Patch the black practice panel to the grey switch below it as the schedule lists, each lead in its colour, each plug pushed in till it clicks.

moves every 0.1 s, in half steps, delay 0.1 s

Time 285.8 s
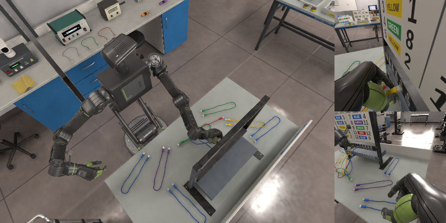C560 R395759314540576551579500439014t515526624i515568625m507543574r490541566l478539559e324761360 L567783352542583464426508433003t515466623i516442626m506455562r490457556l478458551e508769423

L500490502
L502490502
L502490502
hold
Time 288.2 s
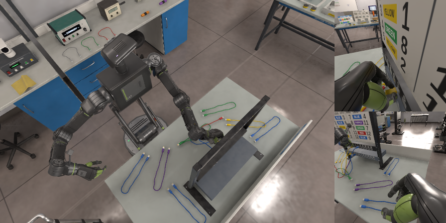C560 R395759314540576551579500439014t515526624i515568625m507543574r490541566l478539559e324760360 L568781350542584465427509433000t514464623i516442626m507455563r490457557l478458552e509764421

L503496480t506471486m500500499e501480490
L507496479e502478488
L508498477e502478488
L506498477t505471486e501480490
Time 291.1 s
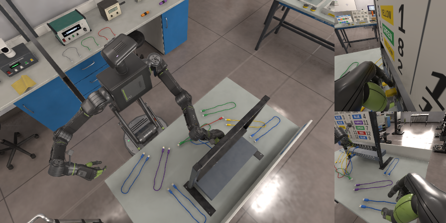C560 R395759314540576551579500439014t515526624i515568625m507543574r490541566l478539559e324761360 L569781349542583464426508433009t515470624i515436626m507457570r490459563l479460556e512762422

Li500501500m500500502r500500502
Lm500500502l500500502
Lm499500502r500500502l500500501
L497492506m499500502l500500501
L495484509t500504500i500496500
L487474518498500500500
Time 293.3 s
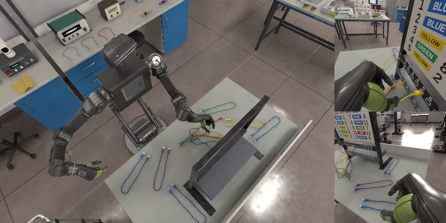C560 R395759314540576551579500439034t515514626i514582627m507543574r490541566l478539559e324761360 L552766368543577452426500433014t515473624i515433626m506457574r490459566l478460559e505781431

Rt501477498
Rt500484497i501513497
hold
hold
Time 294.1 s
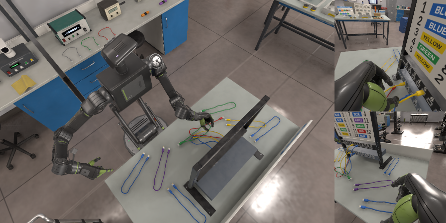C560 R401762317538578549578501438053t515502624i515596626m506543574r490541566l478539559e324762361 L549763372542576451424500435014t515473624i515433626m506457574r490459566l478460559e499784429

R582538549491506507500t500510489i500489491 L486484565500522500500e486530526
R588540550491506507500t501511484i501486483 L498490566500530500500e509528546
R590542550491504507500t501511487i501489486 L506496566500534500500
R588542548491506507500t501513492i501490491 L507498564500536500500
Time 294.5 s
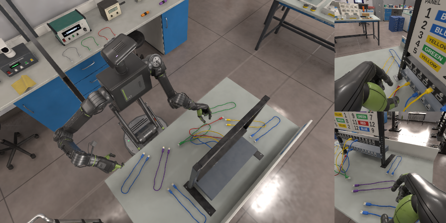C560 R419772327535583543576501436031t516515609i516578610m506543574r490541566l478539559e324760360 L547761385531576443412500452014t515473624i515433626m506457574r490459566l478460559e499790438

R584542545491506507500t501510497i501490498 L505498561500536500500
R580538545491506505500t501505499i501495500e514426448 L505496557500534500500
R567532538493504503500i500495500e520426446 L505496549500528500500e520508543
R550524530493504503500t500499500e530480462 L504498539502522500500e526504544
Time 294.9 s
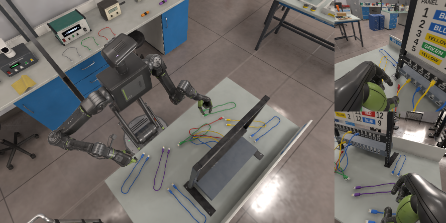C560 R436781336532587538574501433018t517524606i517570608m506543574r490541566l478539559e327746349 L548760397516576437403500475014t515473624i515433626m506457574r490459566l478460559e502794449

R543520525493504503500i500498500e539550480 L503498535502518500500e524502542
R547520525496504501500t500501500e550582487 L503498535500518500500e517502537
R560530533495504503500t500502499i501497499m500500499e573598489 L504498543500524500500
R574538544493504507500t500502500i500499500m500501500e599608489 L506498554500532502500
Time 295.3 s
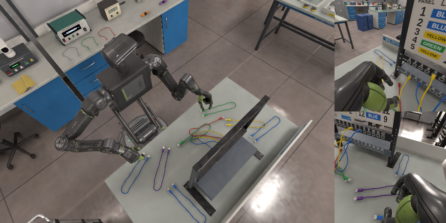C560 R446786341531589534573501431016t517524606i517568608m506543574r490541566l478539559e339762346 L548760404506577436400500490014t515473624i515433626m506457574r490459566l478460559e506794457

R586540549491506507500t500502499i500497499 L507498562500536502500
R590542550491506507500t500501500i500501500 L507498564500536500500e520500566
R588540550489506506500i500501500 L507498562500536500500e527494591
R586540549489504506500t500500501 L505498561500538500500e525488599
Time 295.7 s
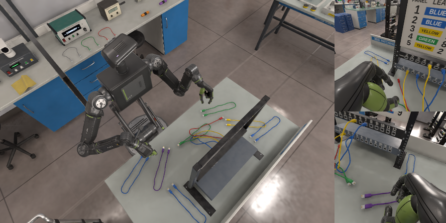C560 R465796351528592528570501429014t517526606i517567607m506544574r490541566l478539559e364781346 L549760417489577437401500517014t515474624i515433626m506457574r490459566l478460559e510794471

R582538549493504507500m500499500 L503496561500538500500e518484596
R576534544495504505500 L503496559500538500500e512480595
R569516539496504501500 L503496559500538500500e508476592
R563498536498504500500 L501496559500536500500e507474588
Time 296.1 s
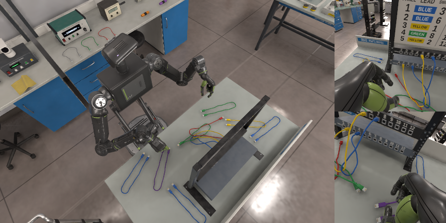C560 R483803360524594523568500427014t517526607i517567607m507543574r490541566l478539559e385789351 L550760430472577443410500544014t515474624i515433626m506457574r490459566l478460559e513790492

R562478534 L502496557500536502500e504468581
R562468534500502500500 L502496557500538502500e502464577
R563468536500504500500 L502496557500538500500e501460573
R563480536e578488516 L502498557500536500500e502458567
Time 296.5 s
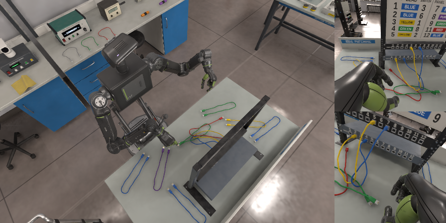C560 R497798367525594522566500425014t517526607i517567607m507543574r490541566l478539559e403789354 L550759443457577452426500567014t515473624i515433626m506457574r490459566l478460559e514782509

R556502533500502498500e556490515 L502498555500536500500e504456555
R545528525e535500520 L500498551500534500500e506458543
R532552517500502498500e515512524 L498496538500526500500e505466531
R522568513e500518524 L498496524500516500500e503476521
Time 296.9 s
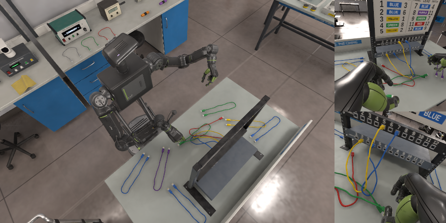C560 R508803373525594522565500424014t517526607i517567607m507543574r490541566l478539559e412789358 L551759455447576463444500583014t515474624i515433626m506457574r490459566l478460559e515774519

R515574510 L496496514500508500500e502486510
R513570510
R509554507
R505536505498502500500 L498498500
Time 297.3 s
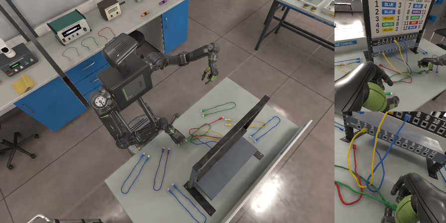C560 R511818375526594522565500424014t517526607i517567607m507543574r490541566l478539559e410792363 L551759456446576465447501585014t515473624i515433626m506457574r490459566l478460559e515772520

R502518502
hold
hold
hold
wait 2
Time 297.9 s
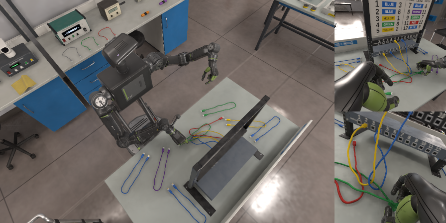C560 R512821375526594521564500423014t517526607i517567607m507543574r490541566l478539559e410793364 L551759456446576465446500584014t515473624i515433626m506457574r490459566l478460559e515772520

R496496497 L494498497
hold
hold
hold
R508504503t500502500
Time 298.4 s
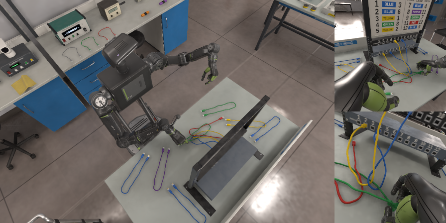C560 R512820375526594521564500423014t517526607i517567607m507543574r490541566l478539559e410793364 L551759456446576465446500584014t515473624i515433626m506457574r490459566l478460559e515773520

R517510507502498498500t500504499i500497499m500500499r500500499l500500499
R531518509502496498500t500505500i500496501m500501500r500499500l501500500
R539524510t500502499i500497499m500500499
R533526511500498500500t500502500i500498500m500500501r500500501l500500501
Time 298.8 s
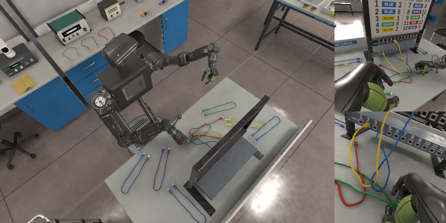C560 R517824376526594523566500424009t517530606i518565608m507544574r490540566l479539559e415793366 L551759456446576465446500584014t515473624i515433626m506457574r490459566l478460559e515773520

R521524507t500501499i500497499m499500500r500501500l500500499
R508522503t500501501i500499501m500500501l500500501
R500522500t501501499i501497499m500500499r500500499l500500499
R496516499t501499500i500500501m500500501r500499500l500500501
